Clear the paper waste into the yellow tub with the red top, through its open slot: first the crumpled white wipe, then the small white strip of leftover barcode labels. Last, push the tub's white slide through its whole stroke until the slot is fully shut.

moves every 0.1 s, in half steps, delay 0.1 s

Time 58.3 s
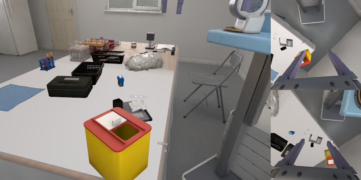C526 R537506445500600500551500414080e602412430 L563500338500600500551500414080e632414347

hold
R496514498
R488534493500502500500
R477566487500506500500
R467594480500508500500
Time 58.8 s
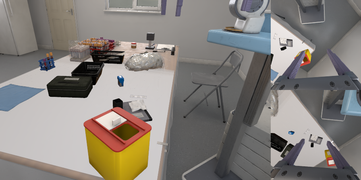C526 R536509445500600500550500414080e601412430 L563500338500600500551500414080e632414347

R459616478500510500500
R455626476500510500500
R455628476500510500500
R455628474500510502500
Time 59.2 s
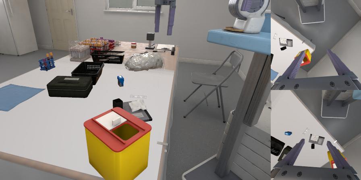C526 R529528441501600500546500411080e585414432 L563500338500600500551500414080e632414347

R455628474500512502500
R455628476500512502500
R455630476500512502500
R457630476500512502500
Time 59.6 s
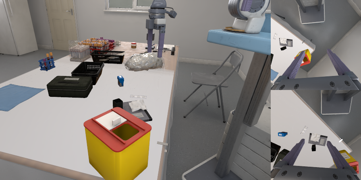C526 R521550437500600500539500408080e563423433 L563500338500600500551500414080e632414347

R457630476500514502500
R457630478500514500500
R459630478500512500500
R461632478500508502500
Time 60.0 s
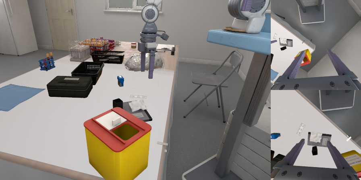C526 R513575433501600500531500405080e539443432 L563500338500600500551500414080e632414347

R465630480500508502500
R469628483
R475612487500506500500
R480588489500506502500
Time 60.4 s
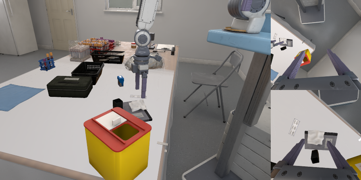C526 R507597430501600500528500404080e528463430 L563500338500600500551500414080e632414347

R488560493
R492540496
R496522498500502500500
hold
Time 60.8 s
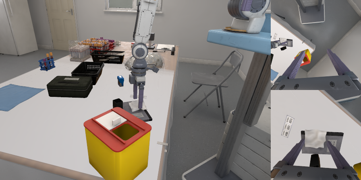C526 R505605429500600500526500403080e525470429 L563500338500600500551500414080e632414347

hold
hold
R500502500500500500476
R502504502
R504508504
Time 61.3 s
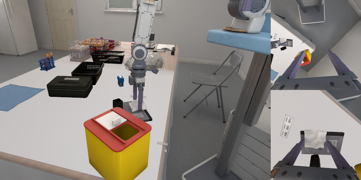C526 R505606429500600500525500403078e525471429 L563500338500600500551500414080e632414347

R506510506498500500500
R506512506
R506512506
R506510506
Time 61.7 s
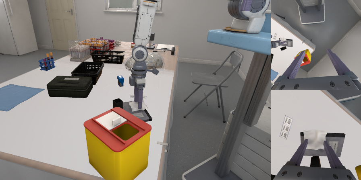C526 R506608430500600500525500403056e524473430 L563500338500600500551500414080e632414347

R504510504
R502510502
R500510500
R500510500
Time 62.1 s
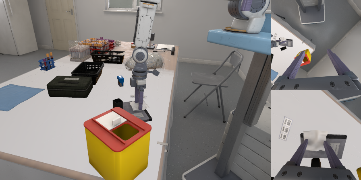C526 R507609430500600499525499403056e524474430 L563500338500600500551500414080e632414347

R500500500
hold
hold
hold
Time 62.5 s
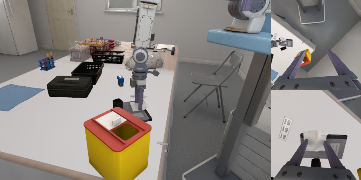C526 R507610430500600500525500403056e524474430 L563500338500600500551500414080e632414347

hold
hold
R500500500500500500490
R500500500500500500490
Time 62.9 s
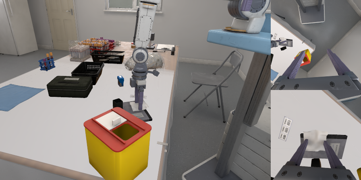C526 R507610430500600500525500403056e524474430 L563500338500600500551500414080e632414347

R500500500500500500490
R500502500500500500490
R500502500500500500490
R500500500500500500490
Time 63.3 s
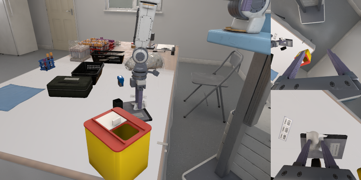C526 R507610430500600500525500403036e524474430 L563500338500600500551500414080e632414347

R500500500500500500490
R502500500500500500490
R502500500500500500490
R500500500500500500492
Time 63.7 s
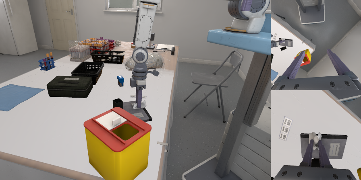C526 R507610431500600500525500403016e524474430 L563500338500600500551500414080e632414347

R500500500500500500492
R500500500500500500495
hold
hold
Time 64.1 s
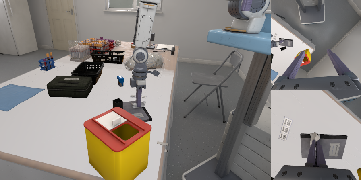C526 R507610431500600500525500403002e524474430 L563500338500600500551500414080e632414347

hold
hold
R498478490
R497450482500502500500
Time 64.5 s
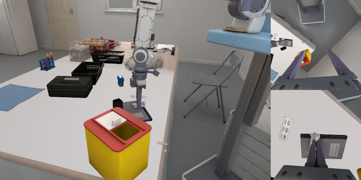C526 R507610431500600500525500403002e524474430 L563500338500600500551500414080e632414347

R496414468500504500500
R496390458500506500500
R494376448500508500500
R495374438500508500500
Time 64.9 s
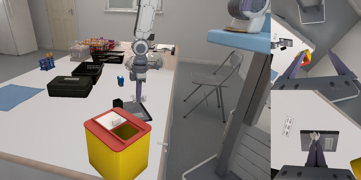C526 R506598426500600500523500403002e527464427 L563500338500600500551500414080e632414347

R493378426500508500500
R492386416500508500500
R491396403500508498500
R489408393500508498500
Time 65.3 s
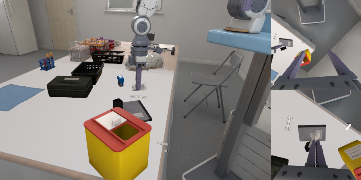C526 R505577414499600500519500402002e537447419 L563500338500600500551500414080e632414347

R488424381498508500500
R486438373498510500500
R486454367498510500500
R485466361500510500500
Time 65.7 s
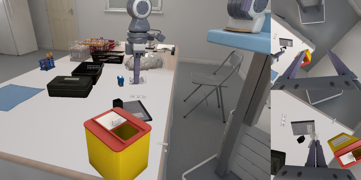C526 R502563395500600500514500401002e544441409 L563500338500600500551500414080e632414347

R487480359500508500500
R485490357500508500500
R485498357498508500500
R485502357498508500500
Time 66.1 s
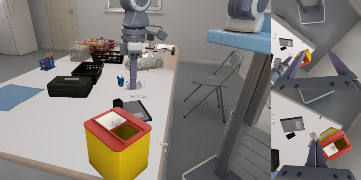C526 R499558372500600501509501400002e546445397 L563500338500600500551500414080e632414347

R487510361498508500500
R488518371500506500500
R491532399
R493538432
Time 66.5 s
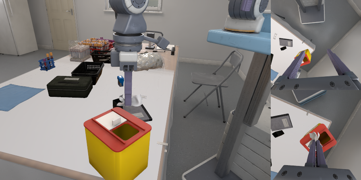C526 R496560348500600500504500400002e546456385 L563500338500600500551500414080e632414347

R496538464498502502500
R497528484
R498516494
hold
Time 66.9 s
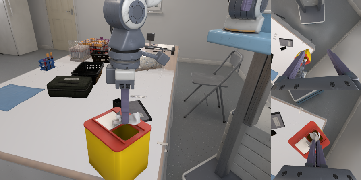C526 R495566339500600500503500400002e544465380 L563500338500600500551500414080e632414347

hold
hold
R504524508
R507546512
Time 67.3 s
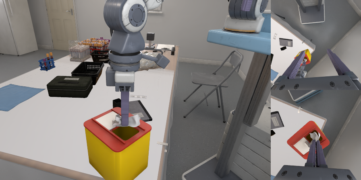C526 R495567339500600500503500400002e544466380 L563500338500600500551500414080e632414347

R507570512
R504578506
R502572502
R500556502500500500512
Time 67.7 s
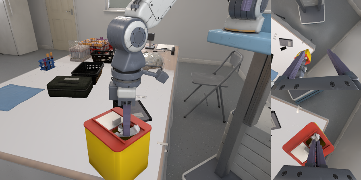C526 R496578341500600500503500400002e543471379 L563500338500600500551500414080e632414347

R498532500
hold
hold
hold
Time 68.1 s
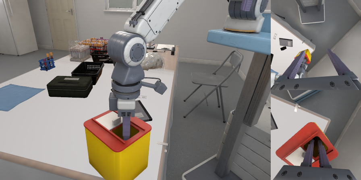C526 R496584341500600500503500400014e542476378 L563500338500600500551500414080e632414347

hold
R502468500
R502432500
R502394508
R501380520500498498500
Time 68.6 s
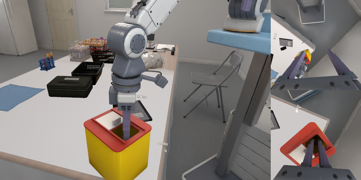C526 R496577341500600500503500400014e542473379 L563500338500600500551500414080e632414347

R504396548500490498500
R505422574500482498540
R507456602502470500540
R508476619502462500531
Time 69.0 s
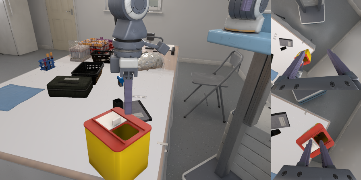C526 R497560352500600500512500401054e546454387 L563500338500600500551500414080e632414347

R510492633502458500500
R511500639500458500500
R511506643500458500500
R511510643500456500500
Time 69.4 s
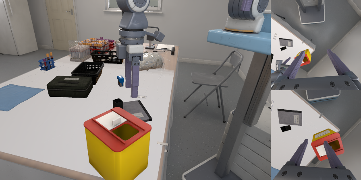C526 R499559371500600500533500406056e546446396 L563500338500600500551500414080e632414347

R509516643502454498500
R509522643502454498500
R509528639502452500500
R512534637500452500500
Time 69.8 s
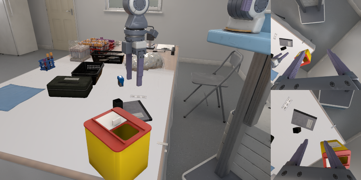C526 R501563399500600500559500419056e544441411 L563500338500600500551500414080e632414347

R510542633500452500500
R510550631502454500500
R508560627502456500500
R510568623502458500500
